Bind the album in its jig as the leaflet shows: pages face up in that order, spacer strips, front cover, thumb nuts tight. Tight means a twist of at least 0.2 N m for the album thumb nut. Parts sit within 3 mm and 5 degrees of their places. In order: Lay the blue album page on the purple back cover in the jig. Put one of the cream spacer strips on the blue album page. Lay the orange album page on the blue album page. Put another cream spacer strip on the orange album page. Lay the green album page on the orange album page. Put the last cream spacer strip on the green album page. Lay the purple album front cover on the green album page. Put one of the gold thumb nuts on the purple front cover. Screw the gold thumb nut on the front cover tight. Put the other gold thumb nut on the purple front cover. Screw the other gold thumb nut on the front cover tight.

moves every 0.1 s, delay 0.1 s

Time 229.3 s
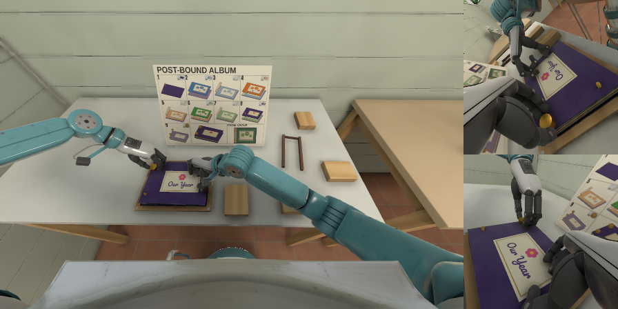C554 R466624310459586471442500582029t516517607i516577607m507544574e564600273 L428620323500600500400500494024t516473624i524433625m507435625e373550265 E500554

L501500500500505500500t500501500i500504500m499500500
L501500500500507500500i500504500
L500500500500511500500t500492498i499502500m500504499
L499501500500515500500t501480494i498506498m500509497
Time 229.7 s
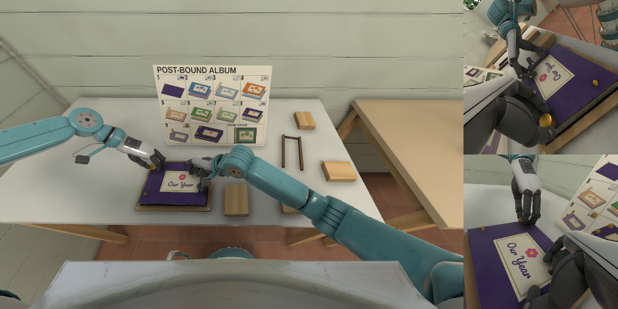C554 R466624310459586471442500582029t516517607i516577607m507544574e564600273 L428620323500600500400500503021t516473625i524437625m506436625e374551267 E500554

Rt499499500 L500501500500522500500t501479493m500510496
L500500500500528500500t501479493i499508497m499510496
L500500500500531500500t501477492i499510496m499511495
L501500500500531501500t501475491i498512496m499512495e518501524
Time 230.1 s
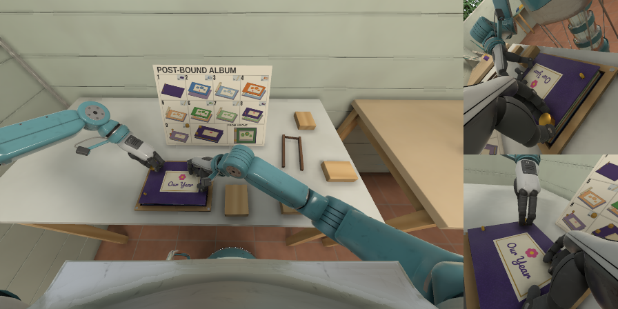C554 R466624310459586471442500582029t516516607i516577607m507544574e564600273 L428620323500600500405500531016t517469624i524437625m506438625e378553273 E500554

L501499500500531501500t501472489i498513496m500513494
L500499500499532501500t500471488i498513495m500513494
L500499499499532500500
L500499499500531500500
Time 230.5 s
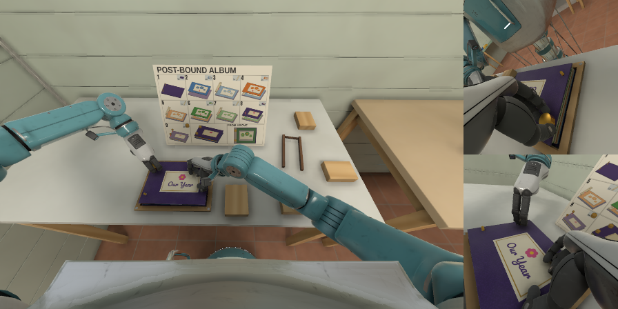C554 R466624310459586471442500582029t516516607i516577607m507544574e564600273 L428620323500600500428500570015t518469624i524438625m505439625e385554282 E500554

L500499499500531500500
L500499499500532501500e516496515
L500499499500532501500
L500499499500531501500
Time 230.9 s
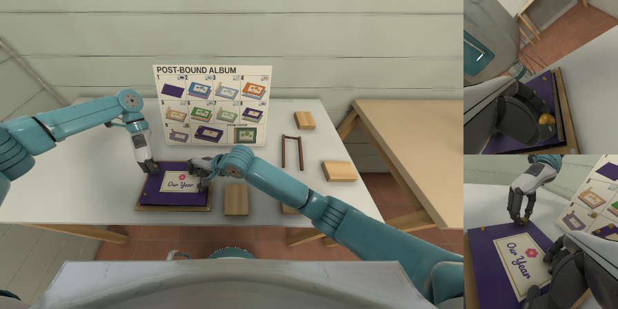C554 R466624310459586471442500582029t516516607i516577607m507544574e564600273 L428620323500600500473500596015t518469624i524438625m505439625e394553290 E500554

L499499499500531500500
L499499499500529500500
L499499499500519500500t498471488
hold
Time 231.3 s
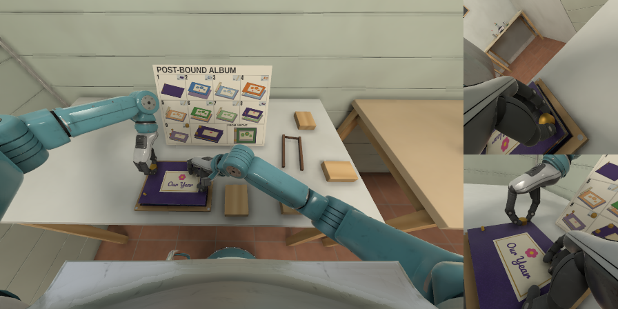C554 R466624310459586471442500582029t516516607i516577607m507544574e564600273 L428620323500600500511500599015t518469624i524438625m505439625e397553292 E500554

hold
hold
L500499500500497501500t499485495i499506498m500507497
L501499500500492501500t501500500i500501500m500501500
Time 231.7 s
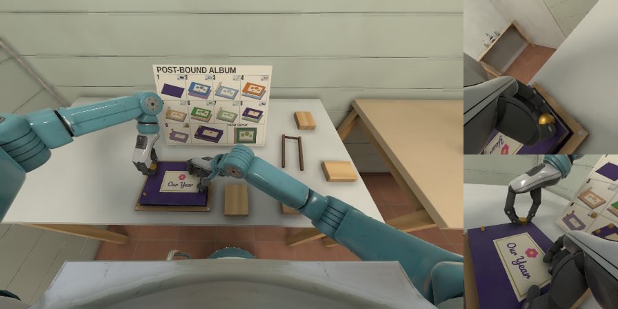C554 R466624310459586471442500582029t516516607i516577607m507544574e564600273 L428620323500600499518501598015t517469624i524438625m505439625e398553293 E500554

L501499500501479500500t500501500i500499500m500499500e494498496
L500500500501467500500t500501500i500499500m500498500
L500500500500461500500t500501500i500498500m500498500
L500501500500460500500t500502500i500498500m500498500
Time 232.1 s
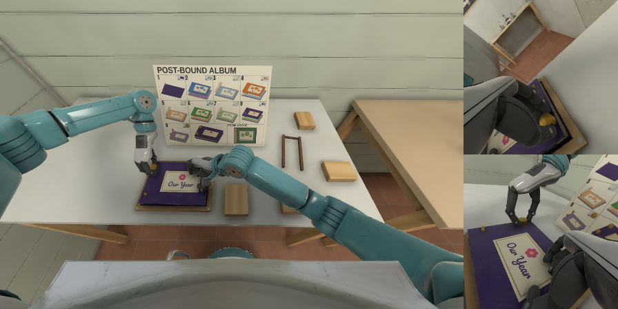C554 R466624311459586471442500582029t516516607i516577607m507544574e564600273 L428620323500600500483500599020t517472625i524436625m505437625e394554290 E500554

L500500501500460500500t499504500i500495500m500495500
L500500500500462500500m501496500e479498482
L500499500500476500500t499502500i499498500m501497500
Rt499499499
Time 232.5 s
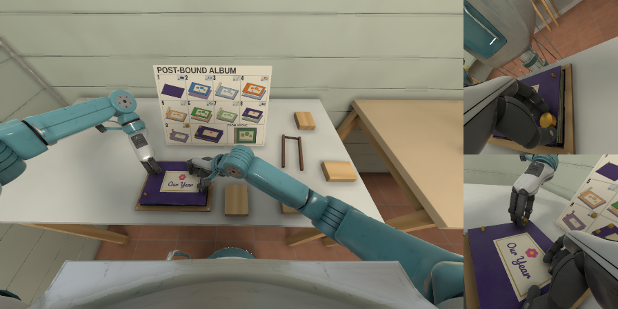C554 R466624310459586471442500582029t516516607i516577607m507544574e564600273 L428620323499600500433500575028t516475625i524431625m506432625e386553283 E500554

L500500501500499499500t499500500
Lm500499500
hold
Lt500496500i500501500m500503500
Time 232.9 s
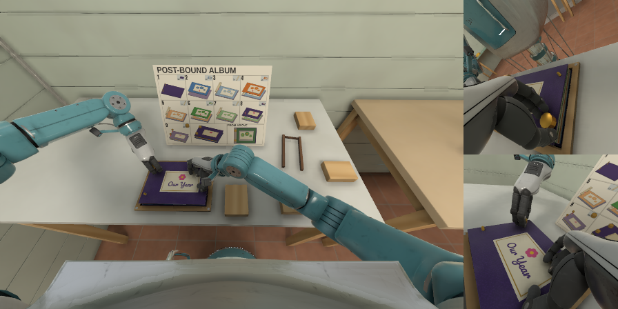C554 R466624310459586471442500582029t516517607i516577607m507544574e564600273 L428620323500600500431500573029t516476625i524431625m506432625e386553283 E500554

Lt500494500i500504500m500505500
L499500499500501500500
L499500499500502500500t499495500i500504500m500505500
L500500500500503500500t500500499i500504500m500505500
